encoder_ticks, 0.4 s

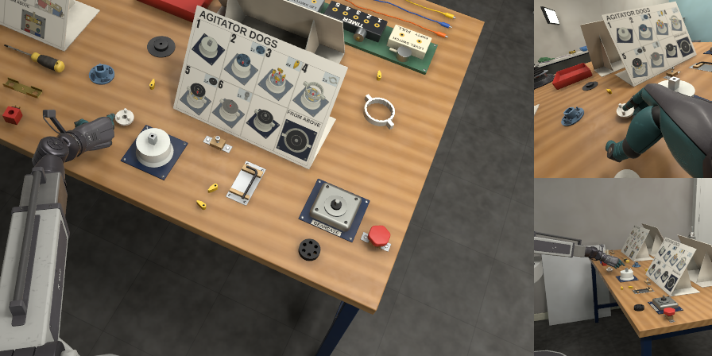R joints -44 74 86 119 36 -41, 626 443 61, 48 61 -64, 79 -61 1, 38, tips 15 9 122, 15 87 123, 6 36 87, -9 32 79, -18 32 70. Torso joints 617. Camera 64 -391 1377, 45 25 -86, 58 -81 7
1542,2884,86,3402,2458,1586,38,15,9,122,15,87,123,6,36,87,-9,32,79,-18,32,70,617

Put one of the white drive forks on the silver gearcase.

1519,2886,118,3373,2611,1697,39,16,9,122,15,87,123,6,36,87,-9,31,78,-18,32,71,617
